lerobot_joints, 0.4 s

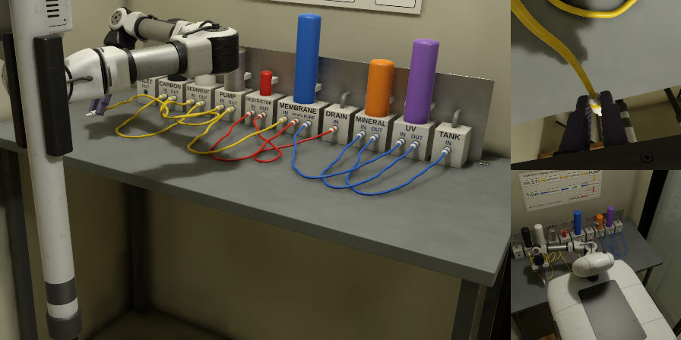R joints 32 94 -87 109 125 -96 -98, 567 189 77, -50 2 -87, -4 -100 1, 12. Torso joints 592. Base. Camera -470 -852 479, 81 46 -36, 51 -86 4
{"j1.pos": 31.7, "j2.pos": 94.3, "j3.pos": -87.5, "j4.pos": 108.6, "j5.pos": 124.6, "j6.pos": -96.3, "j7.pos": -98.4, "grip.pos": 11, "t1.pos": 591.6, "forward.pos": 0.0, "left.pos": 0.0, "turn_left.pos": 0.0}

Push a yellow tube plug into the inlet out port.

{"j1.pos": 36.0, "j2.pos": 95.5, "j3.pos": -87.7, "j4.pos": 105.8, "j5.pos": 124.7, "j6.pos": -83.3, "j7.pos": -76.1, "grip.pos": 0, "t1.pos": 591.3, "forward.pos": 0.1, "left.pos": 0.0, "turn_left.pos": 0.0}
